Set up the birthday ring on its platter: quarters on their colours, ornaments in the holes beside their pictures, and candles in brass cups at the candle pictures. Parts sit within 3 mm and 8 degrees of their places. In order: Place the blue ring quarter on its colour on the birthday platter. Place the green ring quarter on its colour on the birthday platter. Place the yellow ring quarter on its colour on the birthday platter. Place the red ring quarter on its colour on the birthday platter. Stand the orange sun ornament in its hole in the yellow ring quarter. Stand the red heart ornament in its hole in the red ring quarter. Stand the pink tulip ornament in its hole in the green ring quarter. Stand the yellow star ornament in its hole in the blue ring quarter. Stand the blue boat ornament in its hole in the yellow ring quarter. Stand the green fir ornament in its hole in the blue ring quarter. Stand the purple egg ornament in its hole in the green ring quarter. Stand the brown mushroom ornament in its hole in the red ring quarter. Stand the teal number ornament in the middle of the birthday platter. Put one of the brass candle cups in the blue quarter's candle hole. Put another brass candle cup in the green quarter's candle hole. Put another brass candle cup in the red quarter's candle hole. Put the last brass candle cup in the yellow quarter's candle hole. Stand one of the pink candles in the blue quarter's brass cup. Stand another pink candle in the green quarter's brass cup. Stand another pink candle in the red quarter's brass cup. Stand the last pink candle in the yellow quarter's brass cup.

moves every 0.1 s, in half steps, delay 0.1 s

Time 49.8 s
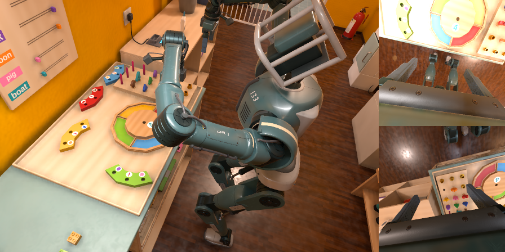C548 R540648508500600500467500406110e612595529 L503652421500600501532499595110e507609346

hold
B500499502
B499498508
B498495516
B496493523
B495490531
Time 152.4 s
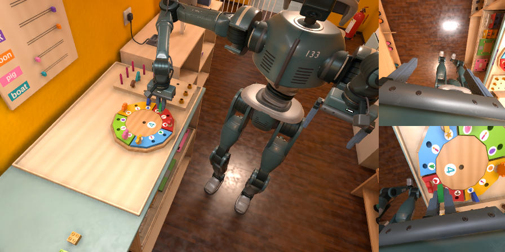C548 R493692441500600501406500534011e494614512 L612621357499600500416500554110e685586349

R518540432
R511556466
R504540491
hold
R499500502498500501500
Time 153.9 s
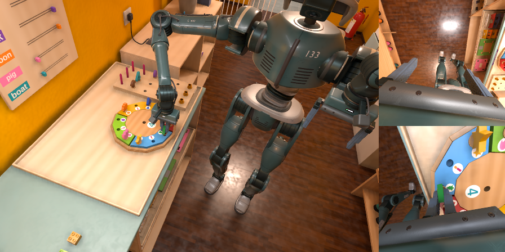C548 R498711427500600500406500533011e489619492 L612621357499600500416500554110e685586349

R500514500
hold
hold
hold
R500504500500500500511
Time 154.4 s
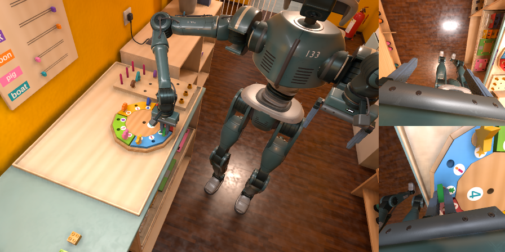C548 R498714427500600500406500533011e489621491 L612621357499600500416500554110e685586349

hold
hold
hold
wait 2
R498472501
R498442501
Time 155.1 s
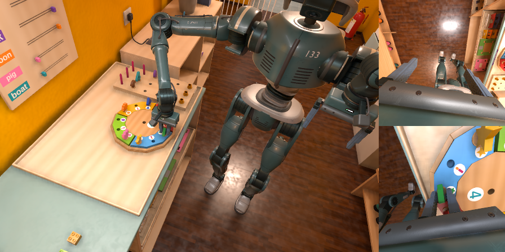C548 R498714427500600500406500533022e489621490 L612621357499600500416500554110e685586349

R497416505e503470532
R497404513e506466542
R495402526
R492408544
R485424565
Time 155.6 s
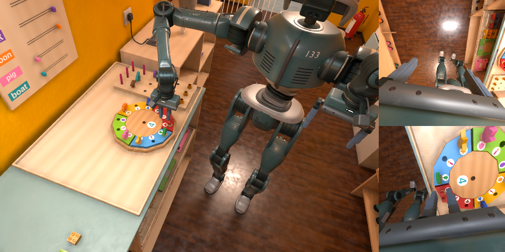C548 R497690431500600499406500533022e490614501 L612621357499600500416500554110e685586349

R482444582502500499510
R481470595
R481490601
R479506604
R479516604
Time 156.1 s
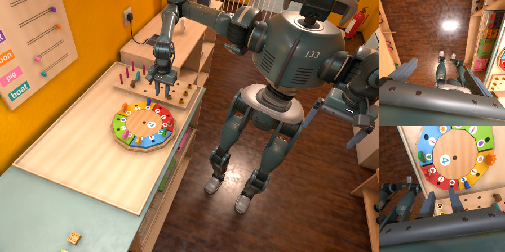C548 R492680455500600500405500533032e502614526 L612621357499600500416500554110e685586349

R479522602e573508573
R479524602e572508563
R481524601500502500500e571506553
R481524601e566500544
R481524601e562496536
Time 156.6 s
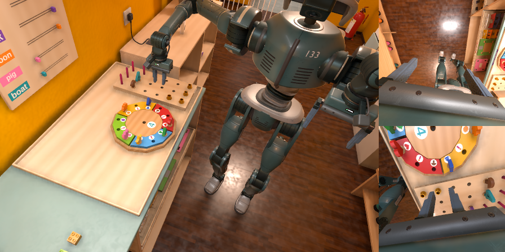C548 R487686483500600499406501533032e522615545 L612621357499600500416500554110e685586349

R479526602e556494530
R479524602e550498523
R481524601e542500517
R480524599e537500514
R480524599502500499500e532506512
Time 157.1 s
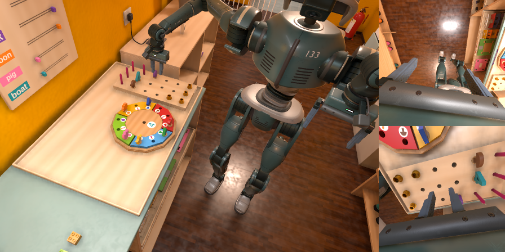C548 R481693510501600499406501534032e537614553 L612621357499600500416500554110e685586349

R481522595
R484526583
R489536563
R491546542
R496554522e493524496
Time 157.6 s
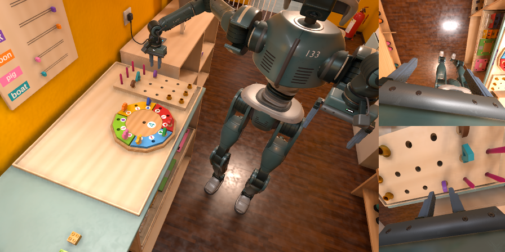C548 R477701532501600500406501534032e542616555 L612621357499600500416500554110e685586349

R498560507
R498560501
R500552500
R500532500
R500510500
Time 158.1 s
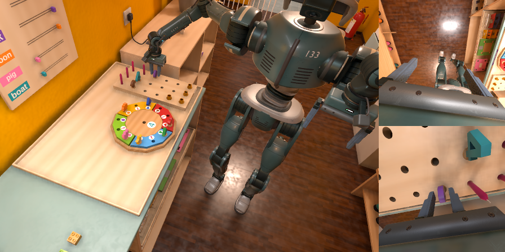C548 R477716533501600500406501534032e538622553 L612621357499600500416500554110e685586349

hold
hold
R500500500500500500468
hold
hold
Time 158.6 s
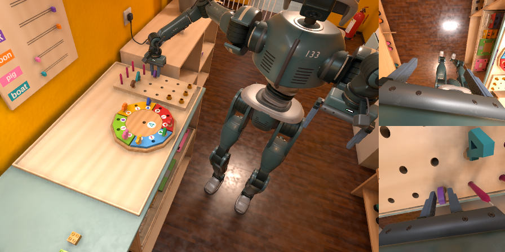C548 R476717533501600500406501534022e537622552 L612621357499600500416500554110e685586349

hold
hold
hold
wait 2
R499474498e512494505
R499448496e519484509
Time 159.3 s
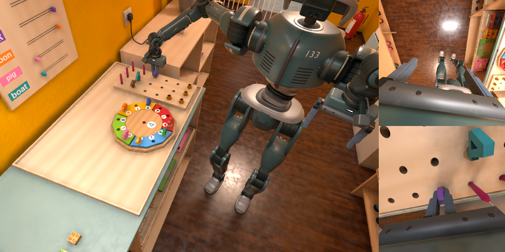C548 R476716533501600500406501534011e537622552 L612621357499600500416500554110e685586349

R496434485e512478507
R487434468
R476452444
R469474421
R464484410e443504475
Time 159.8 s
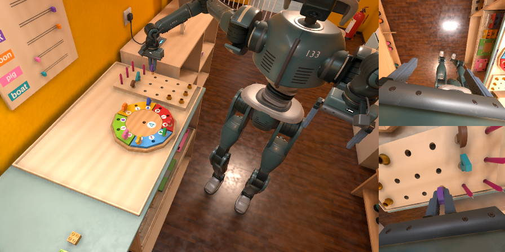C548 R473701524501600500406501534011e537617553 L612621357499600500416500554110e685586349

R461488405e437506468
R460490403e433506461
R463490405e431500455
R461490405e434496452
R463490405e435496446
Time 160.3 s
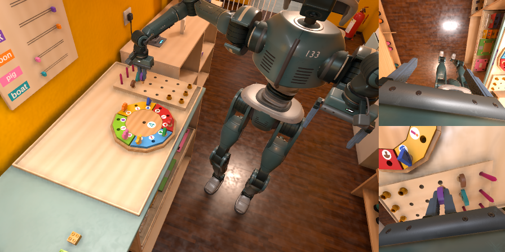C548 R463698499501600500406501533011e520617543 L612621357499600500416500554110e685586349

R463490405
R461490405
R463490405
R462490403499500502500
R461490405
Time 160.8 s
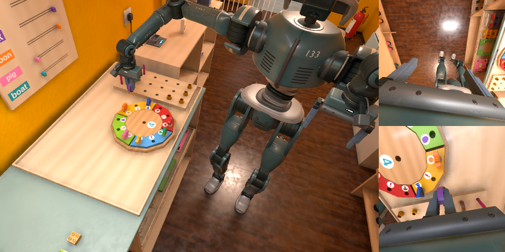C548 R452695473501600500406501534011e502615526 L612621357499600500416500554110e685586349

R461490405
R463500407
R467516414
R477536442
R488548472
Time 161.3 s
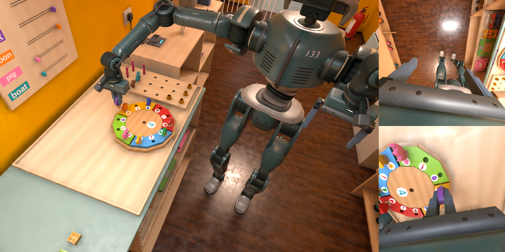C548 R443696448501600500406501534011e490612501 L612621357499600500416500554110e685586349

R496536493
hold
hold
hold
hold
R499516498e496500487
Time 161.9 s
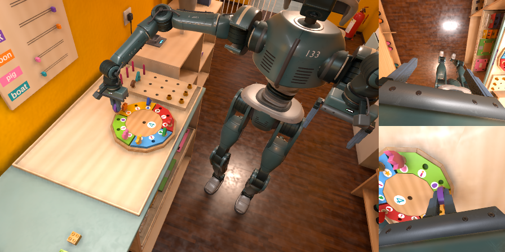C548 R442702446500600500406500534011e489615495 L612621357499600500416500554110e685586349

R500532494500498500500
R502532493
R501526498
R500524500500500500500
R500524500
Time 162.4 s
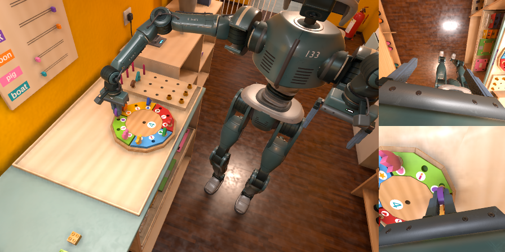C548 R442708445500600500406500533011e488616491 L612621357499600500416500554110e685586349

R500524500
R500522500
R502514499
hold
R500502500
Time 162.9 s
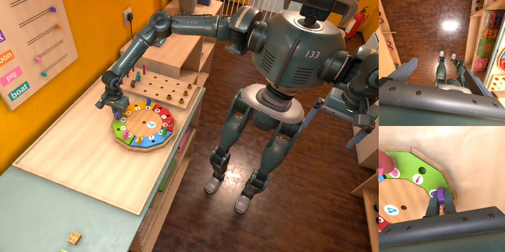C548 R442714445500600500406500533011e488619489 L612621357499600500416500554110e685586349

hold
R500502500500500500511
hold
hold
hold
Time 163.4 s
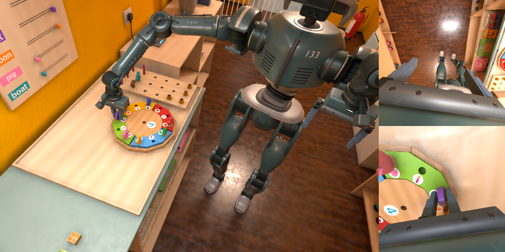C548 R442714445500600500406500533022e488619489 L612621357499600500416500554110e685586349

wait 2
R498474501
R499446502
R502422514
R504416530500500500510
R506432557
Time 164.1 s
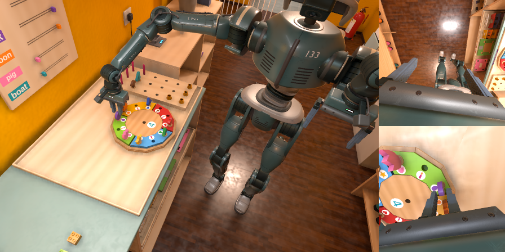C548 R442704446500600500406500533022e489615494 L612621357499600500416500554110e685586349

R508460581
R511488597
R512506601501502498500
R512514601
R512516601
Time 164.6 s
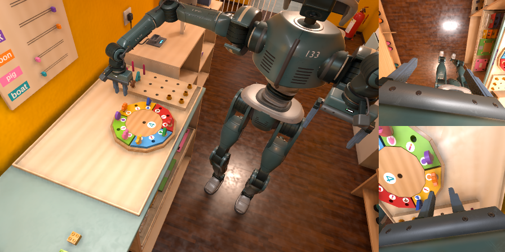C548 R444695468500600500406500533032e496613516 L612621357499600500416500554110e685586349

R512516601
R512516601e545514556
R512516601
R512518594
R510524578
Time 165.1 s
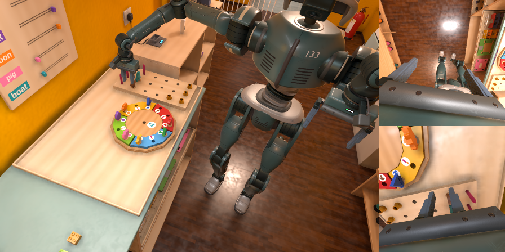C548 R448699495500600500406500534032e507616532 L612621357499600500416500554110e685586349

R506534557
R502546530
R501556512
R500558500e470490469
R499552498e469488463
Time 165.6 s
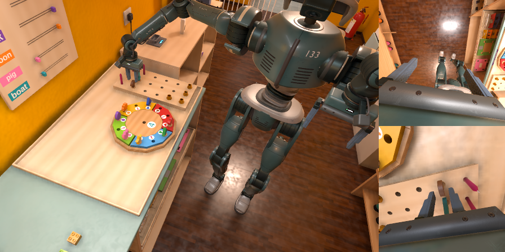C548 R449710508501600500406501534032e508616533 L612621357499600500416500554110e685586349

R500532500
hold
hold
hold
R500500500500500500468
